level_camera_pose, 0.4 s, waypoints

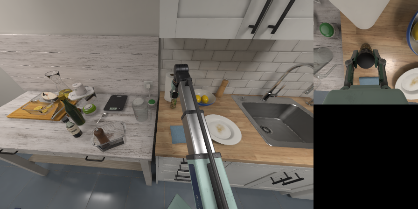R 134 470 633, -1 97 26, 100 0 4, 39. Base. Camera 600, 0 66 75, 100 0 0
R534618408499597526600500504039 B500500500

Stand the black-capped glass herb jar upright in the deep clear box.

R534609408499596526600500504000 B501500500
